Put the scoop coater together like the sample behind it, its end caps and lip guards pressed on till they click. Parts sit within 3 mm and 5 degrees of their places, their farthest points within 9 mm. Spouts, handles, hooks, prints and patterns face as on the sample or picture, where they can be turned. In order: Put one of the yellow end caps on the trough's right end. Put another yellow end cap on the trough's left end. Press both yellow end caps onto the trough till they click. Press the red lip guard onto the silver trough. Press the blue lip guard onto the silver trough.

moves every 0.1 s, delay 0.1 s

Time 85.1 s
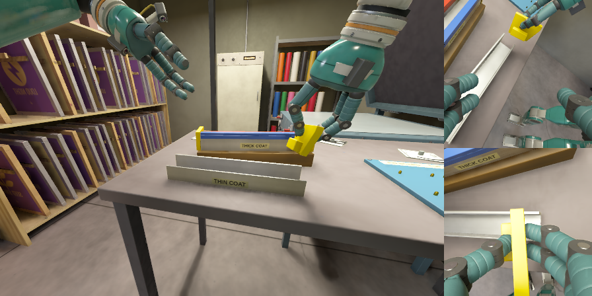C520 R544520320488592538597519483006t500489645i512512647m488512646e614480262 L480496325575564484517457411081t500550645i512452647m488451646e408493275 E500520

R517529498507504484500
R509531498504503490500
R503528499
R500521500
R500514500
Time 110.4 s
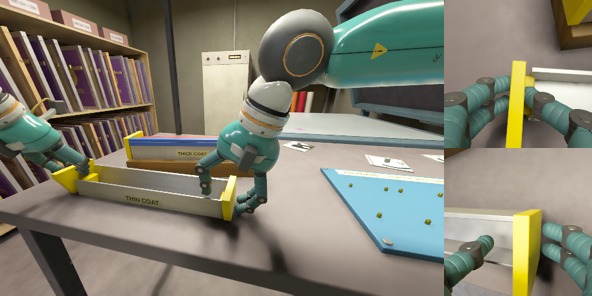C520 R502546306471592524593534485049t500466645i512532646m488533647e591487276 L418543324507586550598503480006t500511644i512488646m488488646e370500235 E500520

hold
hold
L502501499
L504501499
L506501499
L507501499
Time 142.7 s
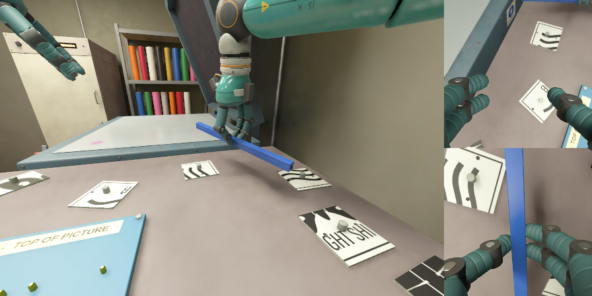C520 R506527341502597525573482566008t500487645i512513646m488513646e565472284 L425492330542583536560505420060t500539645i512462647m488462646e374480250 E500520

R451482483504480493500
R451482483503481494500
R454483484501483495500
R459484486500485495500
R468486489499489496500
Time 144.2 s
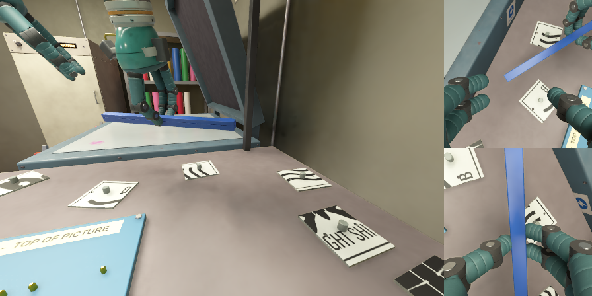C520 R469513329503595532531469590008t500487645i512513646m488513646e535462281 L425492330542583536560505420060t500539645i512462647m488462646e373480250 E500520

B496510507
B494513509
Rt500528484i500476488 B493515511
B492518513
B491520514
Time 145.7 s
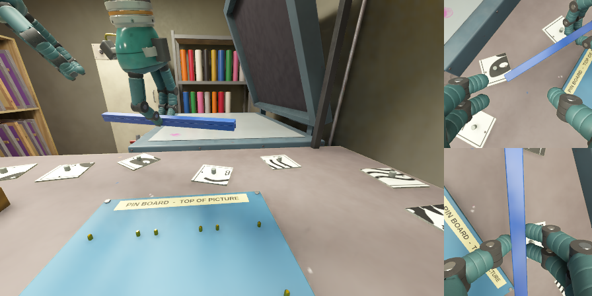C520 R469513329503595531531469590008t500487645i512513646m488513646e535462281 L425492330542583536560505420060t500539645i512462647m488462646e374480250 E500520

B481539528
B481539529
B481539529
B481540529
B481540529
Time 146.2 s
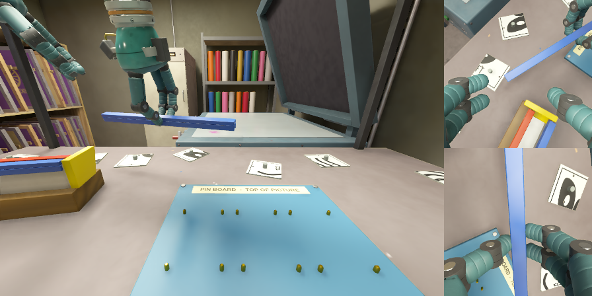C520 R469513329503595532531469590008t500487645i512513646m488513646e535462281 L425492330542583536560505420060t500539645i512462647m488462646e374480250 E500520

B481540528
B481539528
B482539528
B482538528
B482537527
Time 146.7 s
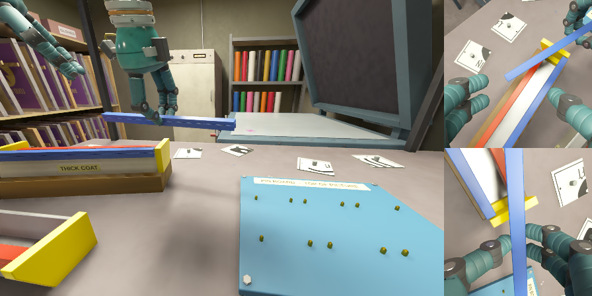C520 R469513329503595532531469590008t500487645i512513646m488513646e535462281 L425492330542583536560505420060t500539645i512462647m488462646e374480250 E500520

B483535525
B484534524
B485533524
B486531523
Rt500528485i500475487 B486529521
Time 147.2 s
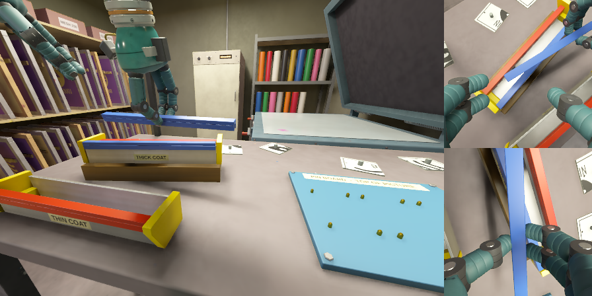C520 R469513329503595532531469590008t500487645i512513646m488513646e535462281 L425492330542583536560505420060t500539645i512462647m488462646e374480250 E500520

B487527519
B488525518
B489523517
B491521515
B492518513
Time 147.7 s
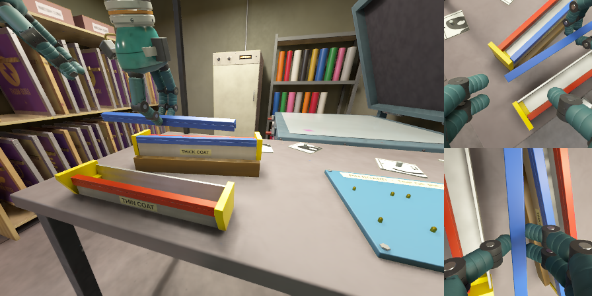C520 R469513329503595532531469590008t500487645i512513646m488513646e535462281 L425492330542583536560505420060t500539645i512462647m488462646e374480250 E500520

B493515511
B494512509
B496510507
B497507505
B498504503
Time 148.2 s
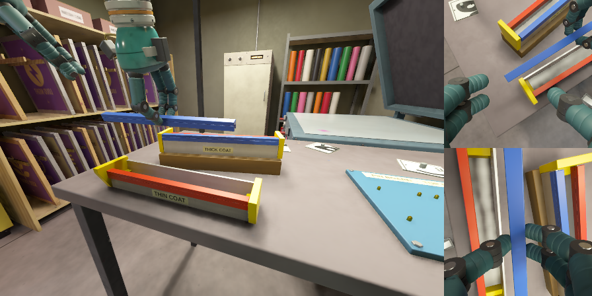C520 R469513329503595532531469590008t500487645i512513646m488513646e535462281 L425492330542583536560505420060t500539645i512462647m488462646e374480251 E500520

hold
hold
hold
hold
hold
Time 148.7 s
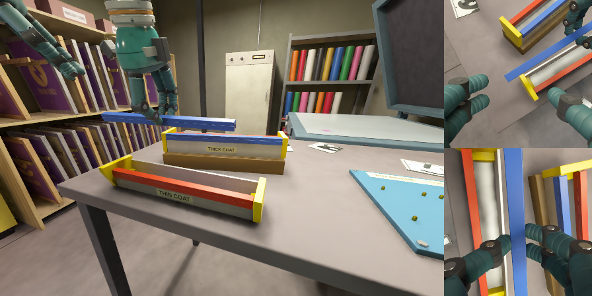C520 R469513329503595532531469590008t500487645i512513646m488513646e535462281 L425492330542583536560505420060t500539645i512462647m488462646e374480250 E500520

hold
hold
R509510496496500501500
R518521492491501503500
R524532491485501505500
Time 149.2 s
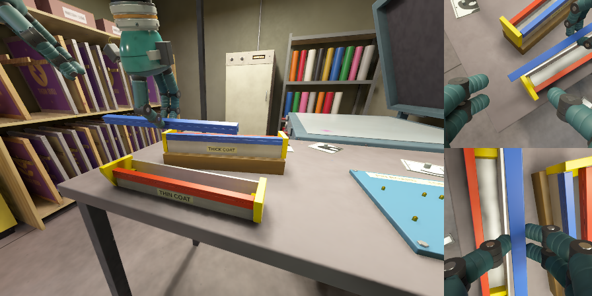C520 R472516328502596528531473591008t500487645i512513646m488513646e537463282 L425492330542583536560505420060t500539645i512462647m488462646e374480250 E500520

R523536492483501505500
R514532495489500503500
R504521498496500501500
R500510499
hold
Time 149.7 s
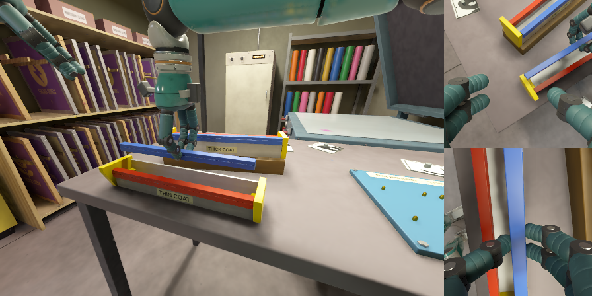C520 R479531324497599510533492594008t500487645i512513646m488513646e546473284 L425492330542583536560505420060t500539645i512462647m488462646e374480250 E500520

hold
hold
R502502502499500501500
R504505503498501501500
R506508505497501501500
R506509505497501501500
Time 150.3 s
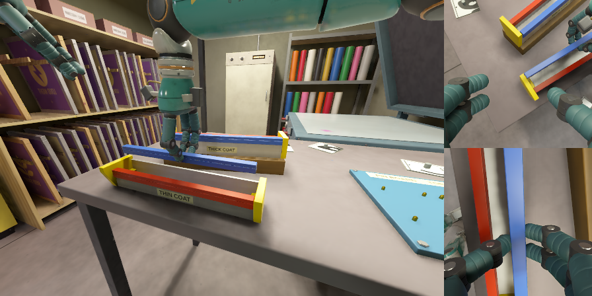C520 R480532325496600508534494594008t500487645i512513646m488513646e547474284 L425492330542583536560505420060t500539645i512462647m488462646e374480250 E500520

R504509503
R501508501
R500505500
hold
hold
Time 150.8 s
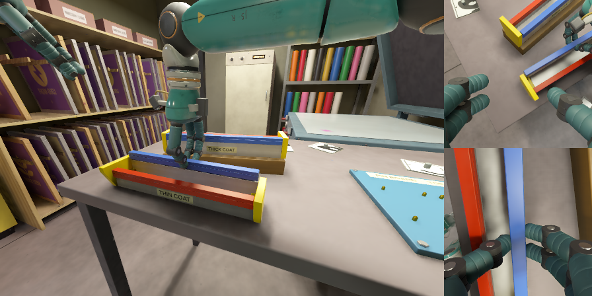C520 R482537326495600506535496594008t500487645i512513646m488513646e547477284 L425492330542583536560505420060t500539645i512462647m488462646e374480250 E500520

R500500500
hold
R500501500
R500502500
R500503500
R500504500
R500505500
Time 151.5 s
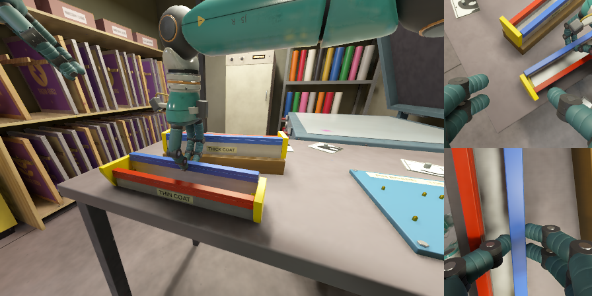C520 R482538326495600506535496594008t500487645i512513646m488513646e547478283 L425492330542583536560505420060t500539645i512462647m488462646e374480250 E500520

R500506500
R500506500t500527485m500475487
R500506500500500501500
R500506500
R500508500
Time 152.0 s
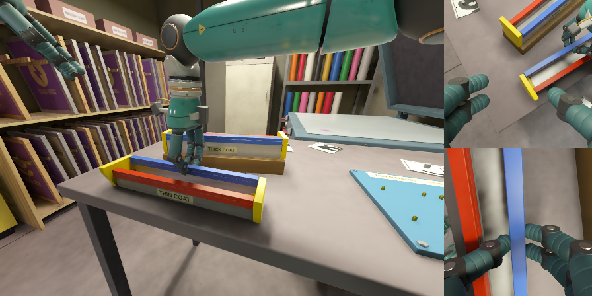C520 R482540326494600506535496594008t500487645i512512646m488512646e547479283 L425492330542583536560505420060t500539645i512462647m488462646e374480251 E500520

R500510500
R500512501
R500500501
Rt500530482i500478489m500478489
hold
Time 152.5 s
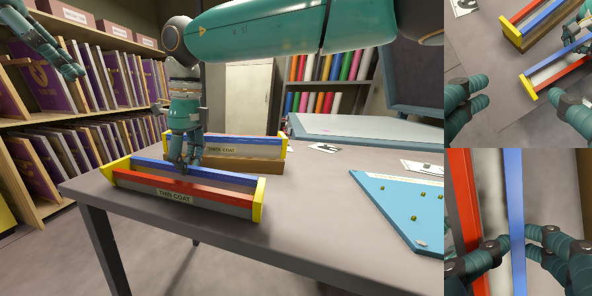C520 R481540326494600506535497594008t500487645i512512646m488512646e547479283 L425493330542584536560505420060t500539645i512462647m488462646e374481250 E500520

hold
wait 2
Rt500516493i500488495m500488495
R501500500t500500501i500499500m500499500
Rt500498500i500501500m500501500 L500501500
R501499500t500497500i500502500m500502500
